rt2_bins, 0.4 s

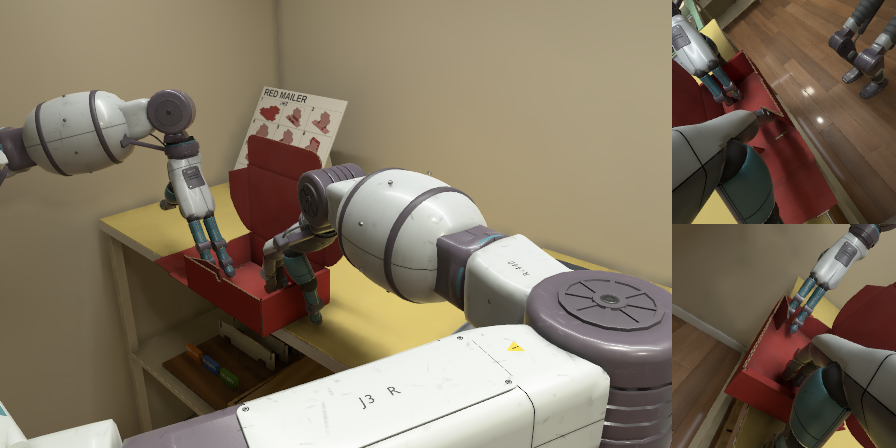R 686 114 876, 9 -5 -99, 12 99 -4, 87, tips 21 4 154, 30 112 155, 6 111 155. L 657 408 912, 5 40 -91, 2 91 41, 119, tips 13 37 139, 38 -174 123, 6 -190 126. Base. Camera 142 -510 1377, 66 64 -40, 70 -72 0

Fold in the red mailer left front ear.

0 128 128 128 128 128 128 59 128 128 128 128 128 128 128 128 128 119 120 133 128 125 127 0 128 128 128 126 123 121 128 129 129 128 128 128
